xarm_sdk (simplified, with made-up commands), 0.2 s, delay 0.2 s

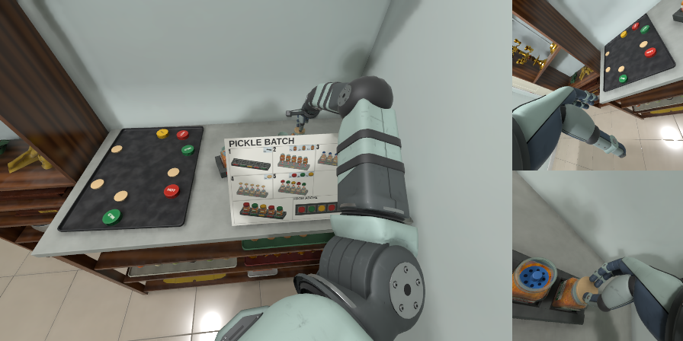R 540 -635 126, 0 1 -100, 74 -67 -1, 19, tips 13 23 104, 20 55 105, 5 55 105, -8 34 55. L 381 227 321, 0 0 -100, -100 0 0, 81, tips 13 10 103, 18 -89 104, 3 -89 105, -11 -90 102. Base. Head -39 49. Camera 115 -51 639, 51 -41 -75, -63 -78 0
right.set_servo_cartesian([539.8, -634.6, 125.7, -179.7, -0.2, 48.1])
right.set_gripper_position(204)
right.move_thumb(12.5, 23.4, 104.2)
right.move_index(20.1, 55.5, 105.1)
right.move_middle(5.3, 55.3, 105.1)
right.move_ring(-8.3, 33.8, 55.2)
left.set_servo_cartesian([380.9, 227.0, 320.6, 179.9, 0.0, -90.1])
left.set_gripper_position(850)
left.move_thumb(12.6, 10.3, 103.3)
left.move_index(17.7, -89.0, 104.3)
left.move_middle(3.4, -89.5, 105.3)
left.move_ring(-10.6, -90.1, 102.1)
base.move(0.0, 0.0, 0.0)
head.move(-38.7, 48.6)

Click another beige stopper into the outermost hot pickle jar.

right.set_servo_cartesian([538.8, -634.1, 133.4, -179.8, -0.2, 48.1])
right.move_thumb(12.7, 23.4, 104.0)
right.move_index(19.5, 54.9, 105.2)
right.move_middle(5.0, 55.1, 105.2)
right.move_ring(-8.3, 33.8, 55.1)
left.set_servo_cartesian([379.1, 227.5, 321.3, 180.0, 0.0, -90.1])
head.move(-38.6, 48.6)
